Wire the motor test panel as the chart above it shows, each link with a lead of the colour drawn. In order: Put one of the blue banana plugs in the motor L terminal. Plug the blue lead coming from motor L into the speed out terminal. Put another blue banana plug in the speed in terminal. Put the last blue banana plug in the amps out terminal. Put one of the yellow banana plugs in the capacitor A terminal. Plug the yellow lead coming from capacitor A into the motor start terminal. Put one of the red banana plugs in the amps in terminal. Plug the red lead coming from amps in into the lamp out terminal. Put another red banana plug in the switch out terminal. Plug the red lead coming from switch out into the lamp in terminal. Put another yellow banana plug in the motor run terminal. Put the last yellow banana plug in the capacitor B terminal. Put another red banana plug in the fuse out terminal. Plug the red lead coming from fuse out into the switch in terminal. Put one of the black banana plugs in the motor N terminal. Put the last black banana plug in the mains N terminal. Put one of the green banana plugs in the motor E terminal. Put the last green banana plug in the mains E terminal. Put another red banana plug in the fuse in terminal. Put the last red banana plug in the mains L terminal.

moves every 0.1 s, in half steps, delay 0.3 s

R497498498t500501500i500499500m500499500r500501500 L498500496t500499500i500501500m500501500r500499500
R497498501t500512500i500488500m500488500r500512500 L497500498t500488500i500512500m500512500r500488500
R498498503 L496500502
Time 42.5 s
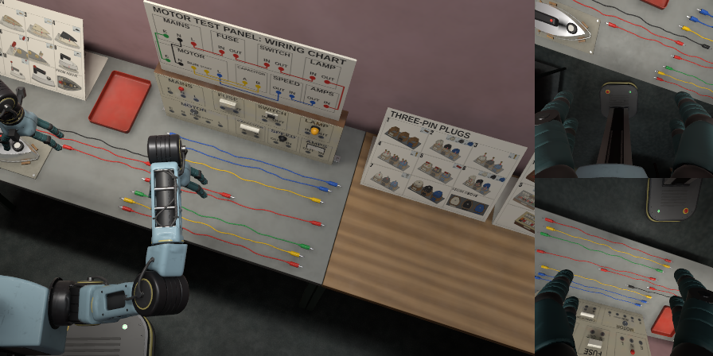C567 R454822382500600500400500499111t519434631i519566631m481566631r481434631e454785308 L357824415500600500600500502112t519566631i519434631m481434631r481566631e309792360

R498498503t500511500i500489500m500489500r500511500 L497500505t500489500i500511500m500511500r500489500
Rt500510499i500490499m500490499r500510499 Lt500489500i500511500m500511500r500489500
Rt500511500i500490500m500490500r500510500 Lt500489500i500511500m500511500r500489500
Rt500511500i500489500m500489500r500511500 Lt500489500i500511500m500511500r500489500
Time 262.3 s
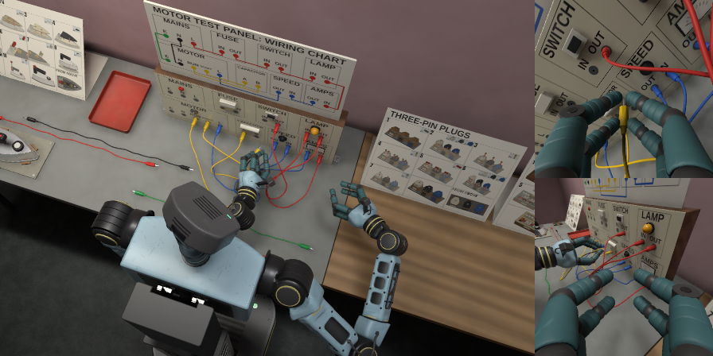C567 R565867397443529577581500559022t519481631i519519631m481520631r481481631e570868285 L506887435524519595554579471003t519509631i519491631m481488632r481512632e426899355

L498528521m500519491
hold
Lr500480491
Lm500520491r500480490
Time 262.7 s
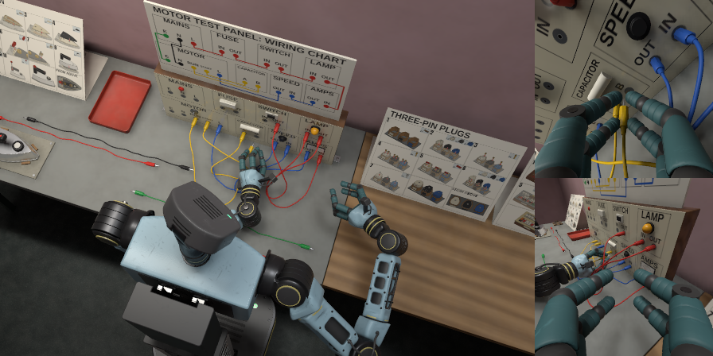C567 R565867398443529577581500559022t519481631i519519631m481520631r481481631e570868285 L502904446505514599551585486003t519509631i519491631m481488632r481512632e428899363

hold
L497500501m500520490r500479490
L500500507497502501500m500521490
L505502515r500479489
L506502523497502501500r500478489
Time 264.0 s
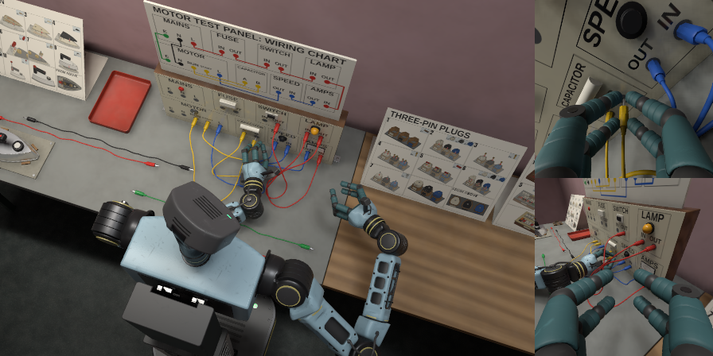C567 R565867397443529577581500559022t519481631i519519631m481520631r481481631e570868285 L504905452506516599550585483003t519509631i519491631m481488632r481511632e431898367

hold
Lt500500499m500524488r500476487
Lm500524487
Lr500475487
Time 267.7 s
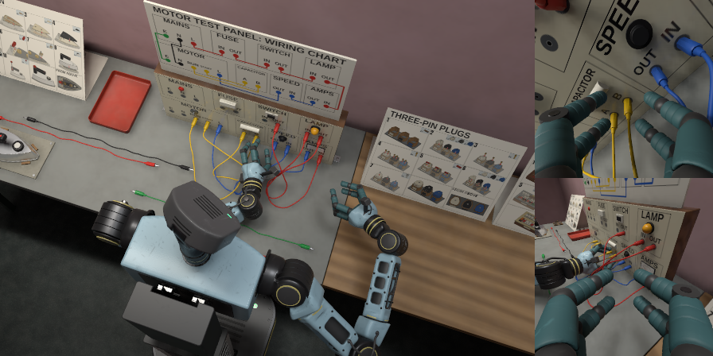C567 R565867398443529577581500559022t519481631i519519631m481520631r481481631e570868285 L505902449509518598552583480041t519530631i519473631m481476630r481522629e426899367

L432452508476540463500
L429452513474540466500
L426454518473542468500i500497501e353440564
L422456523472540470500e346412574
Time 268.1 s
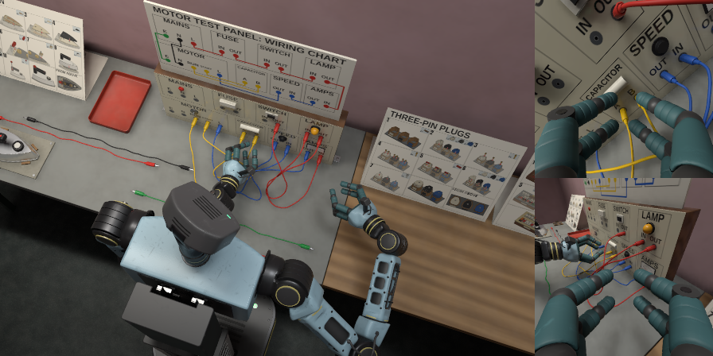C567 R564867397443529577581500559022t519481631i519519631m481520631r481481631e570868285 L496893444534523591561569460020t519521629i519485628m481486628r481513628e407900366

L419458525470540473500
L415460528469540475500
L409460526467540478500
L409460526468536479500
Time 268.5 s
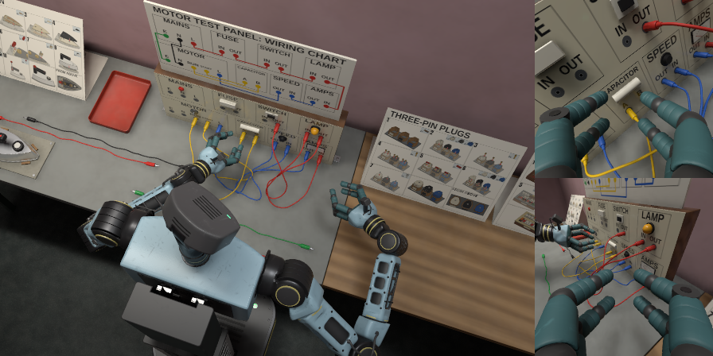C567 R565867397443529577581500559022t519481631i519519631m481520631r481481631e570868285 L483885447562527574559545433036t519526631i519474631m481474631r481526631e382891375

L431468521478524486500e429318539
L460480517488510492500e470408513
Le496494495
Le505538482
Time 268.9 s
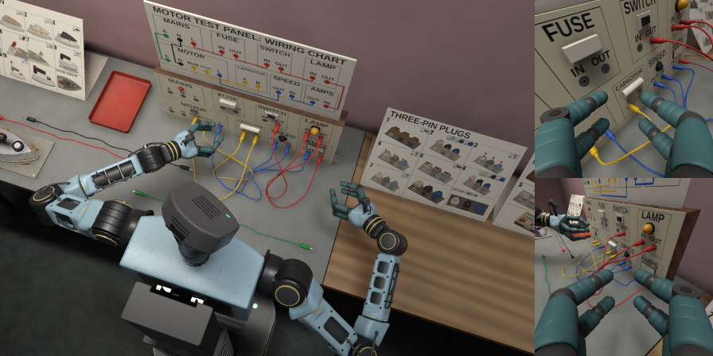C567 R564867398443529577581500559022t519481631i519519631m481520631r481481631e570868285 L469879451581530551545523414036t519526631i519474631m481474631r481526631e357860386

Le509560472
Le516576465
Le525590459
L494498498t500496500i500505500m500504500r500495500e532594454
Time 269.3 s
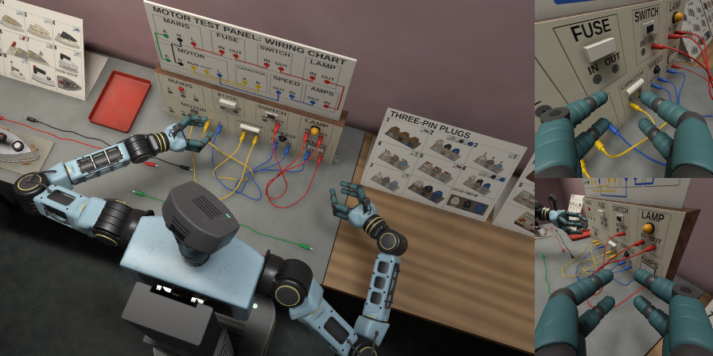C567 R564867398443529577581500559022t519481631i519519631m481520631r481481631e570868285 L464877453584529545542517411036t519526631i519474631m481474631r481526631e354851387

L465492503491508496500e520558456
L427480509481518492500t500496500i500505500m500504500r500495500e505526460
L389466501476524489500i500502500r500498500e495510453
L367456487476526489500t500492498i500513496m500513497r500487496
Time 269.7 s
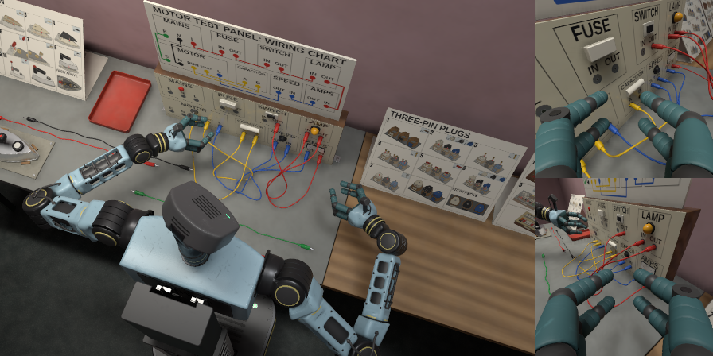C567 R564867398443529577581500559022t519481631i519519631m481520631r481481631e570868285 L464877453584529545542517411035t519526631i519474631m481475631r481526631e357865381

L366456467484518492500t500499500i500503499m500502500r500497499
L379462451t500489496i500518493m500517494r500482493
L408474451t500502502i500496502m500496502r500504502
L438484459t500502501
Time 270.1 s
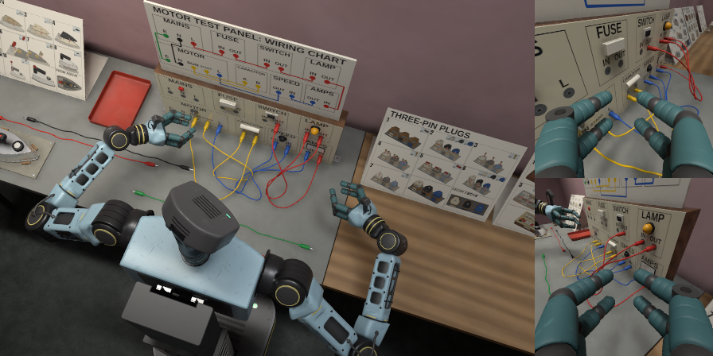C567 R564867398443529577581500559022t519481631i519519631m481520631r481481631e570868285 L451873453589530534534506406027t519522631i519479631m481478631r481521631e358869372

L466492475m500492503
hold
hold
Lm500499500
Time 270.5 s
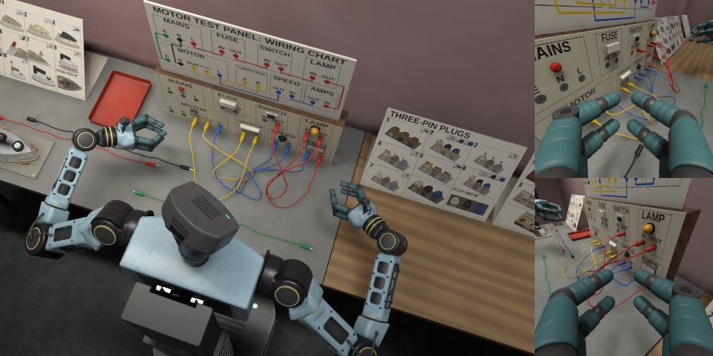C567 R564866397443529577581500559022t519481631i519519631m481520631r481481631e571868285 L430867445592529527529500404016t519518631i519486630m481485630r481514630e358872360

Li500499500r500501500
hold
hold
hold
L501500498
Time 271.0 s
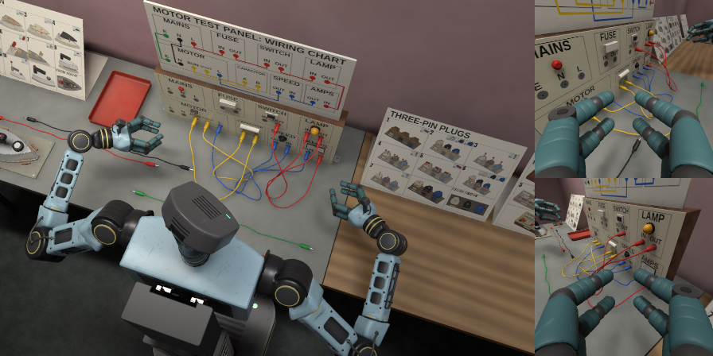C567 R564867398443529577581500559022t519481631i519519631m481520631r481481631e570868285 L429867444592529527528500404023t519520631i519480631m481481631r481519631e359872358

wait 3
L499498497 B498501500
B489505500
B474510500
B461515500
B454518500
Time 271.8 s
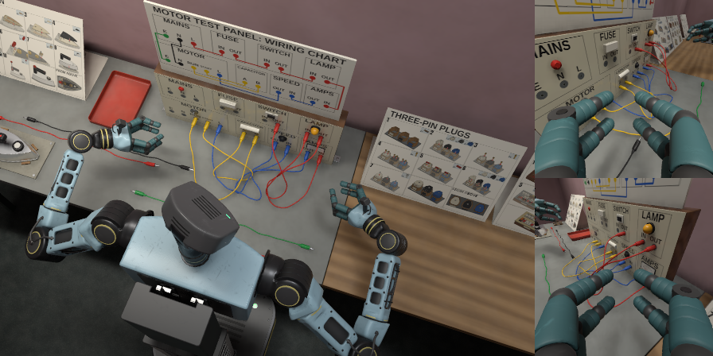C567 R564867397443529577581500559022t519481631i519519631m481520631r481481631e570868285 L429867443592530527528500404023t519520631i519480631m481481631r481519631e358872358

L494498494 B454518500
B463515500
B478509500
hold
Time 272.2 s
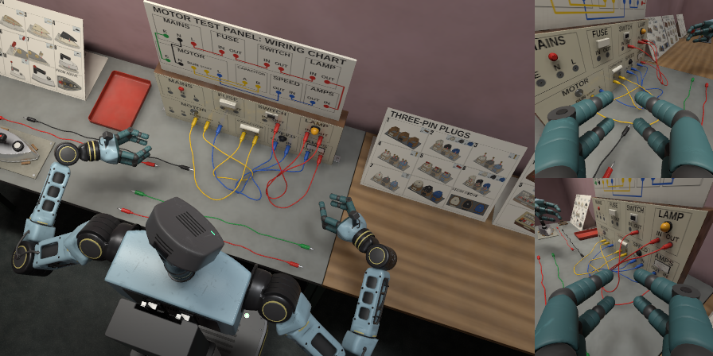C567 R554866385443529577581500559022t519481631i519519631m481520631r481481631e560868273 L419866431592529527528500404023t519520631i519480631m481481631r481519631e349872345

hold
hold
hold
hold
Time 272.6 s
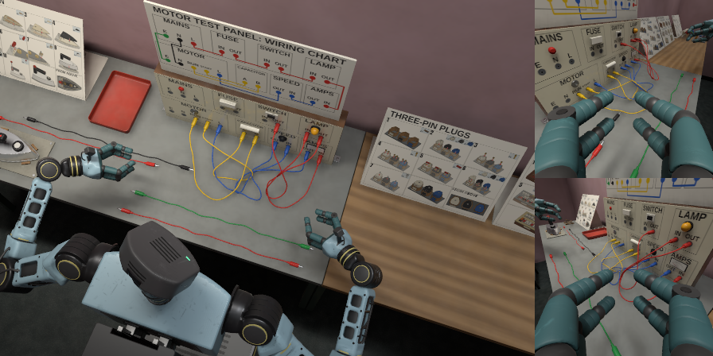C567 R546866376443529577581500559022t519481631i519519631m481520631r481481631e553868264 L410866422592529527528500404023t519520631i519480631m481481631r481519631e341872337

hold
hold
hold
L500512512
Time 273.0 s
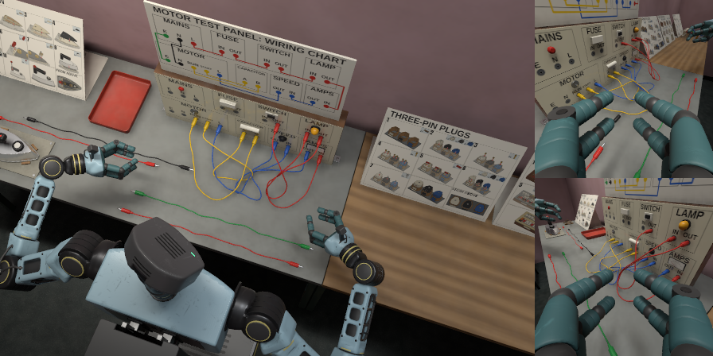C567 R547866377443529577581500559022t519481631i519519631m481520631r481481631e553868265 L412867423592529527528500404023t519520631i519480631m481481631r481519631e341872338

L498526525500502500500
L495550547501512503500
L497568563498524506500
L499580567498538511500
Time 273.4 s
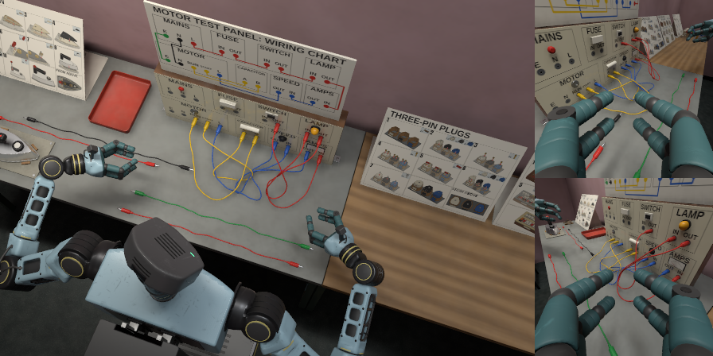C567 R547867377443529577581500559022t519481631i519519631m481520631r481481631e553868265 L412867423592530527528500404023t519520631i519480631m481481631r481519631e341872338

L501582563498546513500
L501586553501550517500
L501590546503550517500
L506596535503542514500
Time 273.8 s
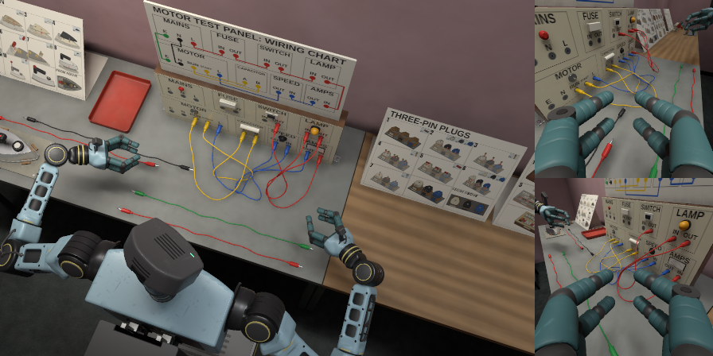C567 R547866377443529577581500559022t519481631i519519631m481520631r481481631e553868264 L412878432594532515516499401023t519520631i519480631m481481631r481519631e341871351

L511598524502532511500
L512582510502518508500
L509558501
L504532498
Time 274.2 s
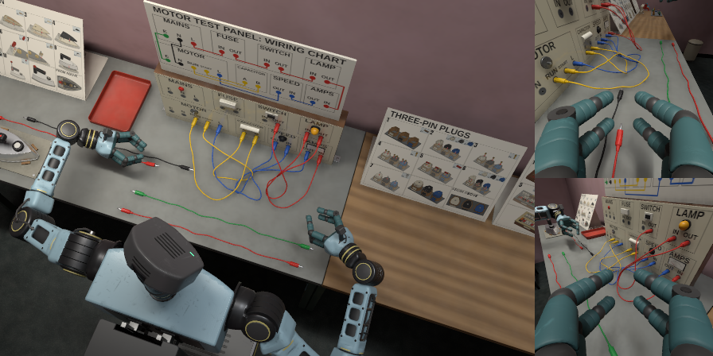C567 R547867377443529577581500559022t519481631i519519631m481520631r481481631e553868264 L412894441591539487486500401023t519520631i519480631m481481631r481520631e349870372

hold
hold
hold
hold
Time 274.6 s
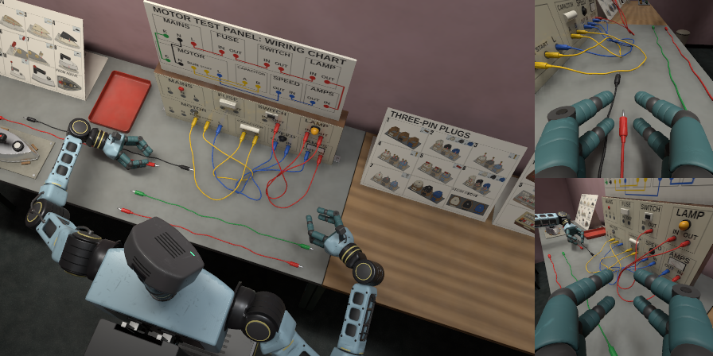C567 R547867377443529577581500559022t519481631i519519631m481520631r481481631e553868264 L413905442589542480478500403023t519520631i519480631m481481631r481520631e356873378

L501508498t500497499i500505498m500505498r500495498
L501518498500498500500t500489496i500518493m500518493r500482493
L503528499t500496499i500508498m500508498r500492498
L501530498t500488496i500519492m500519492r500481492
L500526500t500504503i500492504m500492504r500508504
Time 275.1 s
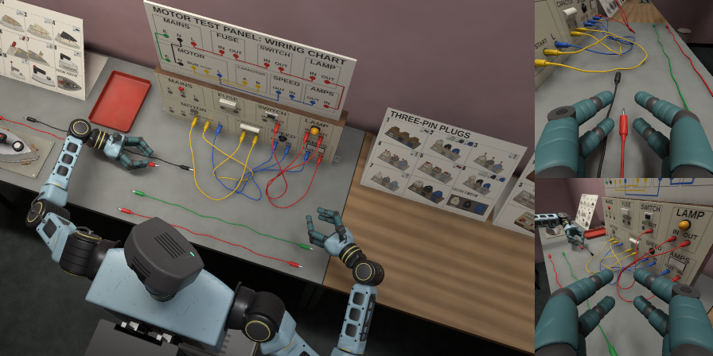C567 R547867377443529577581500559022t519481631i519519631m481520631r481481631e553868264 L413906442588542480478500402023t519519631i519481631m481481631r481519631e356873378

L498518499i500491504r500509504
Lt500501503i500496505m500491505r500509504
L501510498i500501502r500504502
L501502498t500495500
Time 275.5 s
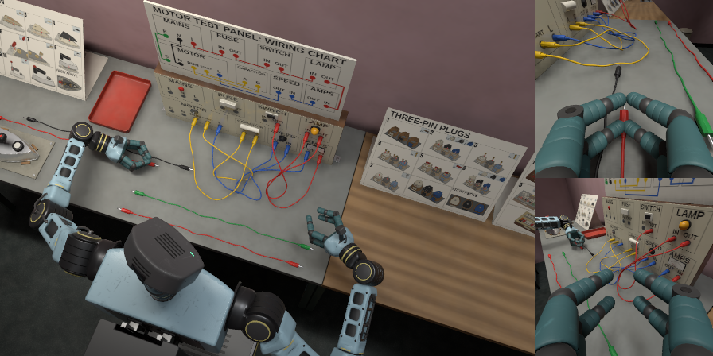C567 R547866377443529577581500559022t519481631i519519631m481520631r481481631e553868264 L414911442589542481479500402000t519510628i519495626m481494627r481506627e357874378

Lt500495500i500505500m500499500
Lt500495500i500505500
Lt500495500i500505500
Lt500497499i500504499m500505499r500496499
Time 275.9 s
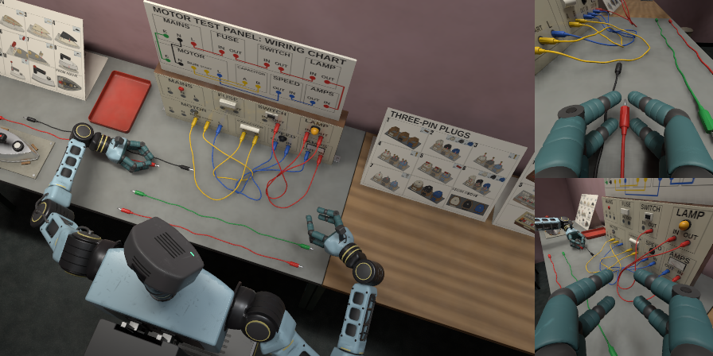C567 R547867377443529577581500559022t519481631i519519631m481520631r481481631e553868265 L414913442589542481479500402006t519511631i519490631m481486631r481515631e358875378

Lt500489494i500517490m500519492r500482492
Lt500485492i500524486m500526488r500475488
Lt500489494i500517490m500519492r500481492
Lt500499498i500504497m500509497r500490497
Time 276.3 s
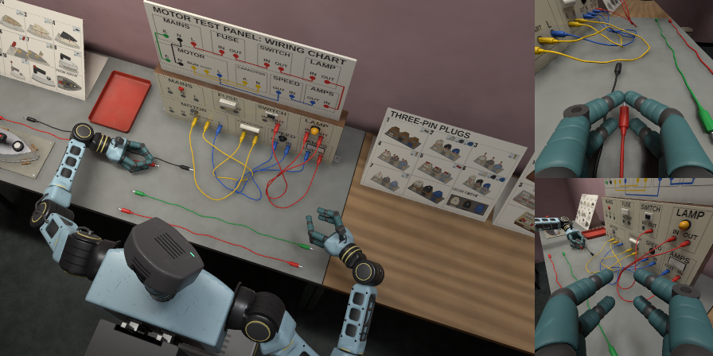C567 R547867377443529577581500559022t519481631i519519631m481520631r481481631e553868264 L414913442589542481479500402000t519507631i519493632m481485631r481514631e358875378

Lt500505500i500495500m500502500r500497500
Lt500505501i500494501m500502501r500498501
Lr500497500
Lm500504500r500496500
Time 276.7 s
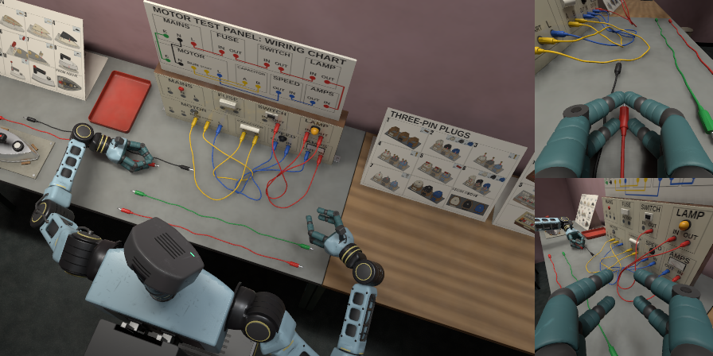C567 R547867377443529577581500559022t519481631i519519631m481520631r481481631e553868264 L414913442589542481479500402000t519507630i519494630m481488631r481512631e358875378

Li500499500r500495499
L501498498m500505499
L504486498m500506498r500494498
L509468497
L532446488500498500500t500499500i500501500m500507497r500493498
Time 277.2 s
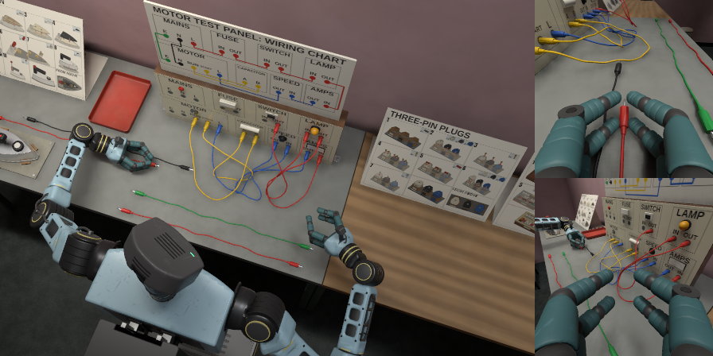C567 R547867377443529577581500559022t519481631i519519631m481520631r481481631e553868264 L414912442589542481479500402005t519511631i519489631m481487632r481513632e358875378

L558434478r500492498
L585438470500496500500m500508497r500492497
L602450464500496500500r500491497
L613464459501496498500e506512492
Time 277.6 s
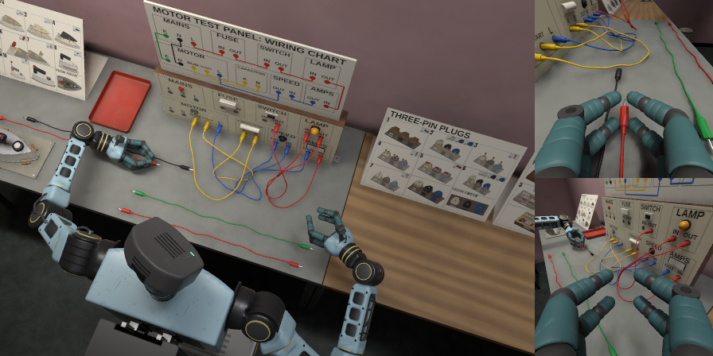C567 R547867377443529577581500559022t519481631i519519631m481520631r481481631e553868264 L415910442589542481479500402005t519511631i519489631m481488632r481513632e356874377

L618472458501496498500m500509496r500491496
L620480457499496497500r500490496
L621484458499496497500m500510496
L621488458501496498500r500489496
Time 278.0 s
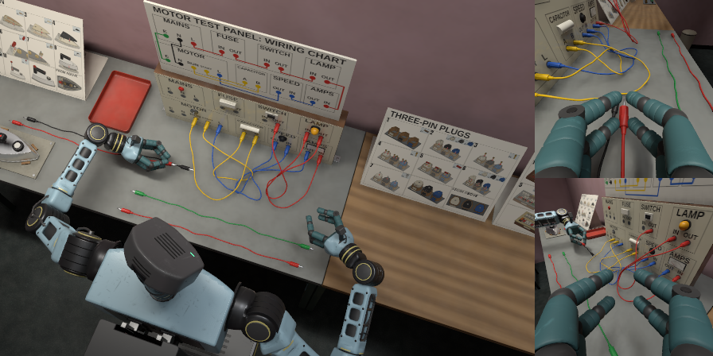C567 R547867377443529577581500559022t519481631i519519631m481520631r481481631e553868264 L432899436588544483481500402003t519510631i519490631m481488632r481512632e355875375

L621490458501496498500m500511495r500489495
L621492458501496498500
L621494458501496498500m500512495r500488495
L621496458r500488495
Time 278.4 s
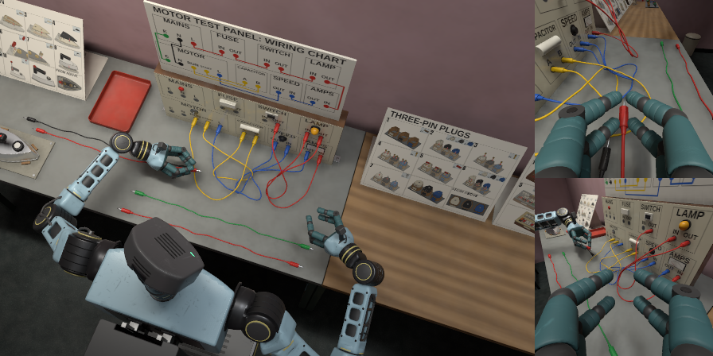C567 R547867377443529577581500559022t519481631i519519631m481520631r481481631e553868264 L450897430589543485483500401003t519510631i519490631m481488632r481512632e360879375

L621498458
L621498458500498500500m500513495r500487494
L617500457
L600500465m500514495
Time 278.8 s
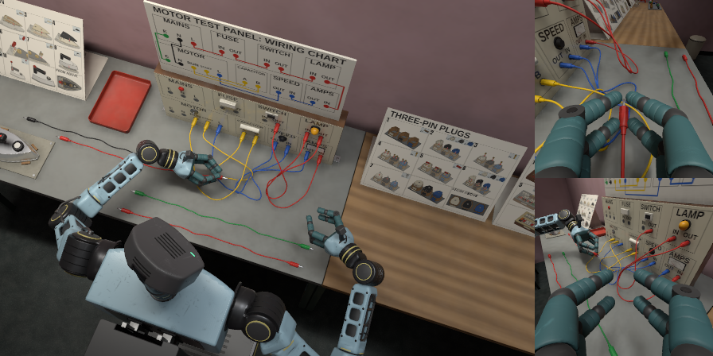C567 R547867377443529577581500559022t519481631i519519631m481520631r481481631e553868264 L474896423589543487485500401003t519510631i519490631m481488632r481512632e370883378

L575496473501498498500m500514494r500486494
L534480496504494498500m500515494
L496464517507490497500
L467444536515476495500r500485493
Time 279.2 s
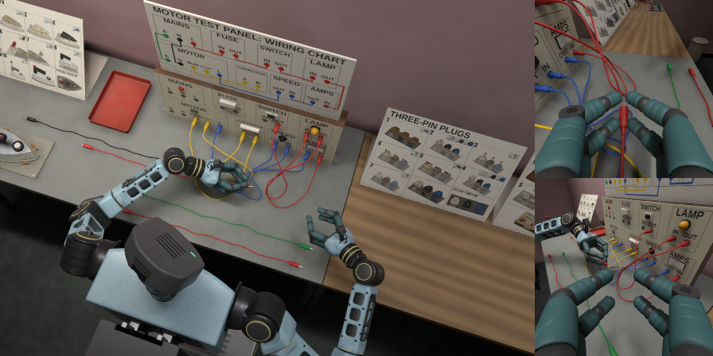C567 R547867377443529577581500559022t519481631i519519631m481520631r481481631e553868264 L494896416589543487486500401003t519510631i519490631m481488632r481512632e383886381

L454434544525462495500m500516493
L455432542532450495500
L460438538535446497500m500517493r500484493
L468446534536444500500
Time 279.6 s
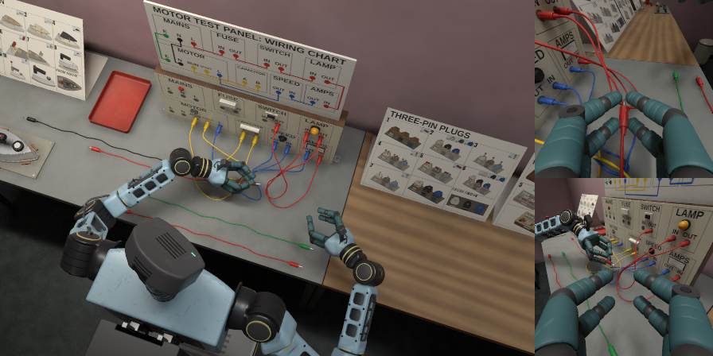C567 R547867377443529577581500559022t519481631i519519631m481520631r481481631e553868264 L497891418590542494492504400003t519510631i519490631m481488632r481512632e384885382

L472452535537444503500
L475458534536442504500m500518492
L478464533536442507500r500483492
L482468534534440510500
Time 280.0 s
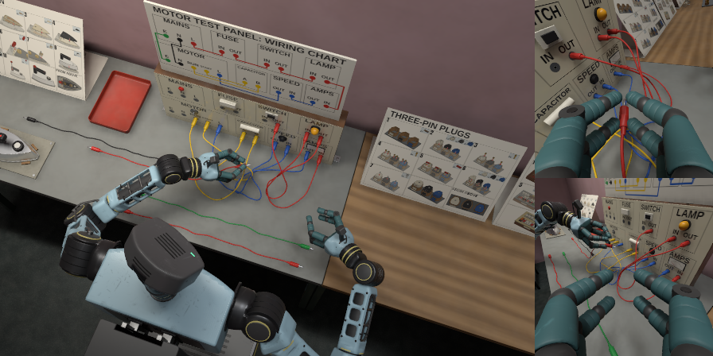C567 R547867377443529577581500559022t519481631i519519631m481520631r481481631e553868264 L490880426587539529521523405003t519510631i519490631m481488632r481511632e378887378

L486474536533440515500m500519491r500482492
L489478538531440518500e585518477
L494484539529440521500e585508487
L497490544526442522500m500520490e588498498
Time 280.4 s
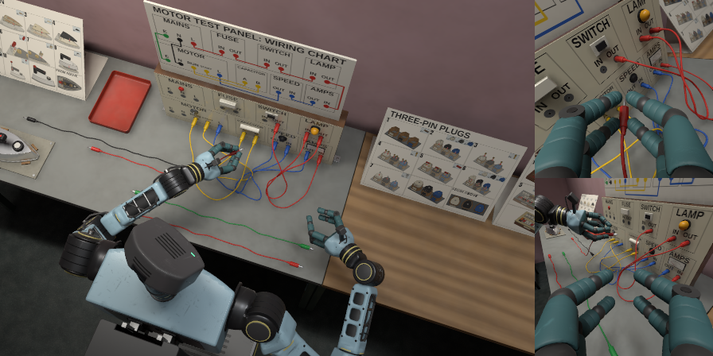C567 R547867377443529577581500559022t519481631i519519631m481520631r481481631e553868264 L486874433570532563549543424003t519510631i519490631m481488632r481512632e386893371

L501494546525442524500r500481491e589490506
L504504548521448523500
L509510549516454523500m500520490r500480491
L509516544511470517500m500521490
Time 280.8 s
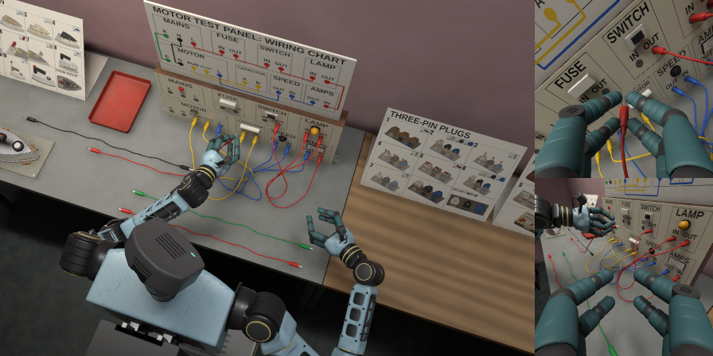C567 R547867377443529577581500559022t519481631i519519631m481520631r481481631e553868264 L484870441540525588564560453003t519510631i519490631m481488632r481512632e400895368

L509516534506484509500r500480490
L504512519r500479490
hold
L499502502m500522489
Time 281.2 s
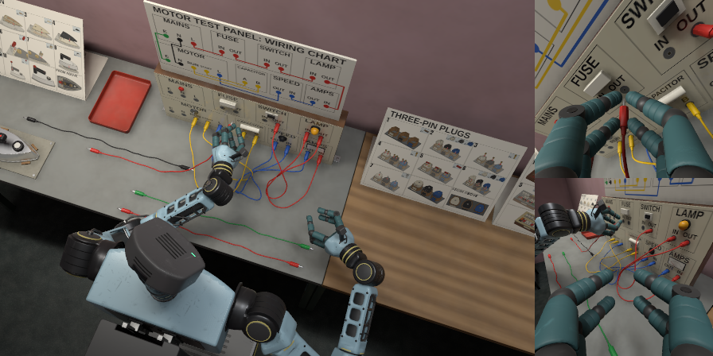C567 R547867377443529577581500559022t519481631i519519631m481520631r481481631e553868264 L485871450512519598566572478003t519510631i519490631m481489632r481512632e413892370

Lr500478489
hold
hold
L500498507497500501500m500523489r500477489
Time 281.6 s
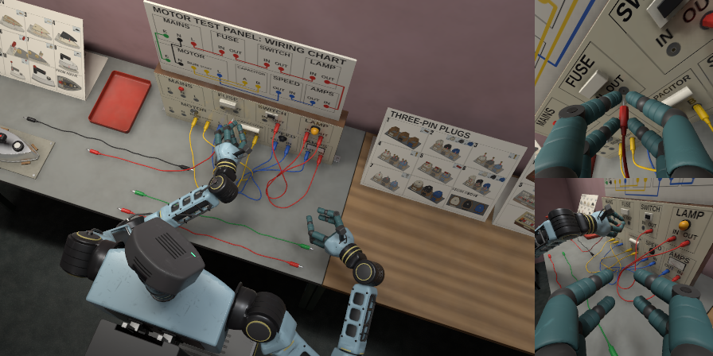C567 R547867377443529577581500559022t519481631i519519631m481520631r481481631e553868264 L486873452509518598565573481003t519510631i519490631m481489632r481512632e414891371

L502496516m500523488
L503496524496502499500r500477488
L504498527r500476488
L503498521m500524488
L502498516
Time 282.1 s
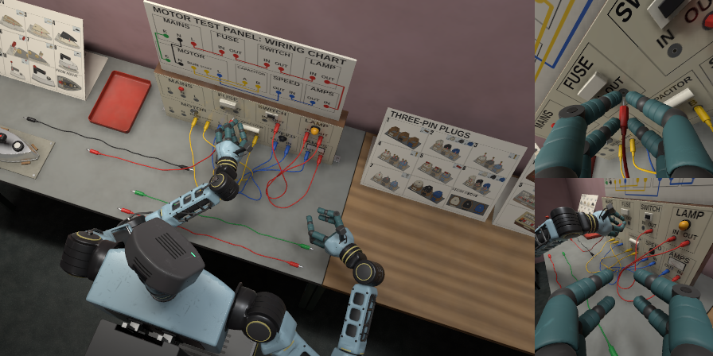C567 R547867377443529577581500559022t519481631i519519631m481520631r481481631e553868264 L486873454509519598565573480003t519510631i519490631m481489632r481512632e415890372

L503496509500500500500r500475487
L504496508m500524487
L506496506
L506494506m500525487
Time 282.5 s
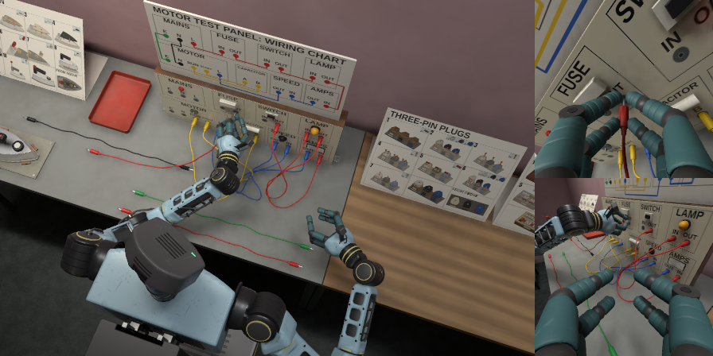C567 R547867377443529577581500559022t519481631i519519631m481520631r481481631e553868264 L487873458510520597565573478003t519510631i519490631m481489632r481512632e417889374

Lr500474486
hold
hold
L501498506m500525486
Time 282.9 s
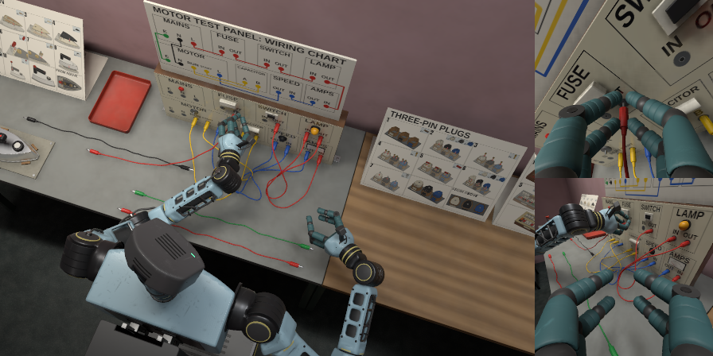C567 R547867377443529577581500559022t519481631i519519631m481520631r481481631e553868264 L488872459509520597565573479003t519510631i519490631m481489631r481512632e418888374

L503498509m500526486r500473485
L506498513
L503500514
L503500514r500472485
L502500516
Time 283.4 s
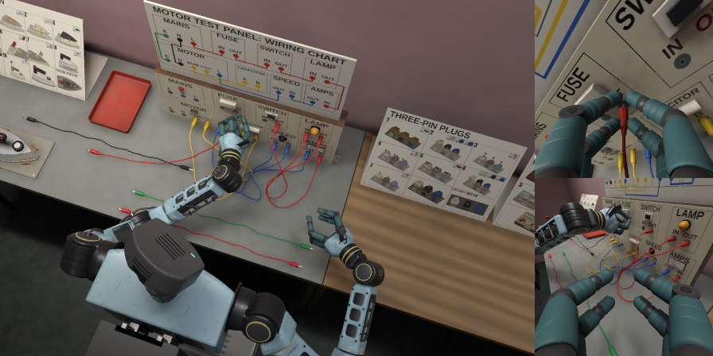C567 R547867377443529577581500559022t519481631i519519631m481520631r481481631e553868265 L489872459509521597565573478003t519510631i519490631m481489631r481512632e419887375

L504500519
L503502521m500527485r500472484
L503502521r500471484
hold
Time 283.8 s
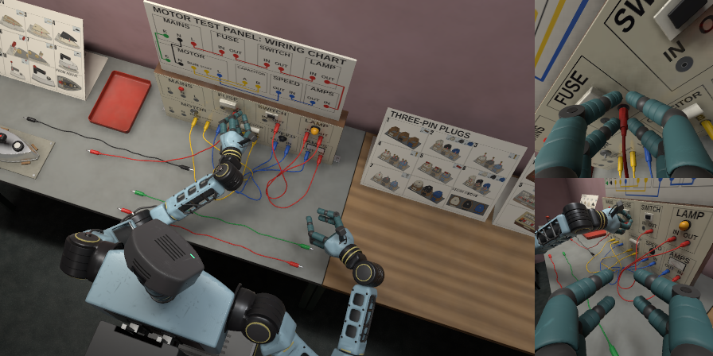C567 R547866376443529577581500559022t519481631i519519631m481520631r481481631e553868265 L489872461509521597565573479003t519510631i519490631m481489631r481511632e420887376

hold
Lm500528485r500471484
hold
hold
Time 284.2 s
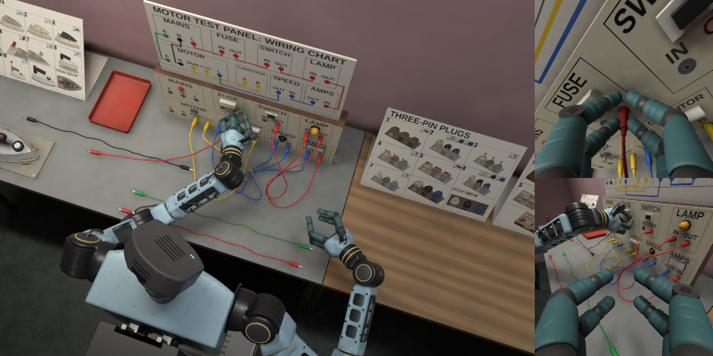C567 R547866376443529577581500559022t519481631i519519631m481520631r481481631e553868265 L489872462509521597565573479003t519510631i519490631m481489631r481511631e420886376

L500500507r500470483
L498500499500500500500t500506500i500493500m500522486r500476485
L498500499t500516500i500483500m500511490r500487489
Li500484500m500509491r500490490
Lt500511500m500507492r500493491
Lm500505494r500495494
Lm500503496r500498496
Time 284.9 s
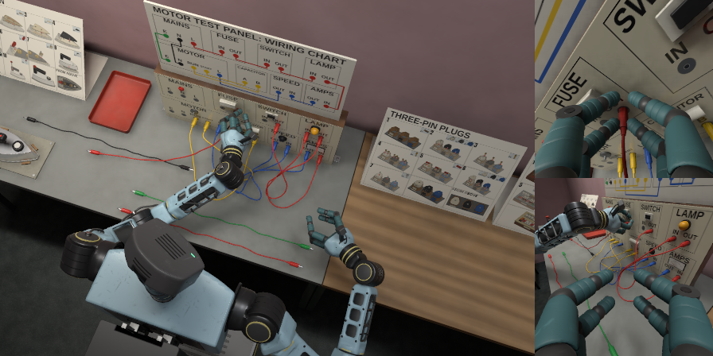C567 R547867377443529577581500559022t519481631i519519631m481520631r481481631e553868265 L490872462509521597565573478014t519515631i519485631m481488630r481511630e420886376

Li500495500m500501498r500500498
Li500495501m500499500r500503501
R497498501 Li500495501m500497502r500505502
R502498511 L496498495i500495501m500495503r500508504
